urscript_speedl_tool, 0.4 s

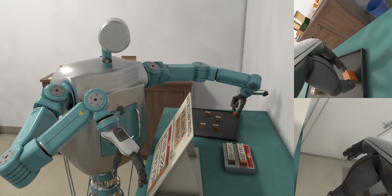R -65 473 732, 0 100 0, 71 0 -71, 96, tips 15 -12 123, 21 106 124, 4 106 125. L 472 615 1528, -20 98 -5, 27 1 -96, 9, tips 15 -29 124, 15 -63 125, 7 -44 67. Base. Camera 650, -1 32 95, 100 3 0

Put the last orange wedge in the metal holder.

speedl(in_tool([0.000, 0.000, 0.000, 0.00, 0.00, 0.00]), a=5) # right
rq_move(0) # right
set_thumb([0.000, 0.000, 0.000]) # right
set_index([0.000, 0.000, 0.000]) # right
set_middle([0.000, 0.000, 0.000]) # right
speedl(in_tool([-0.017, 0.002, -0.074, 0.00, 0.00, 0.02]), a=5) # left
rq_move(255) # left
set_thumb([0.000, 0.000, 0.000]) # left
set_index([0.000, 0.000, 0.000]) # left
set_middle([0.000, 0.000, -0.008]) # left
set_base([0.000, 0.000, 0.000])
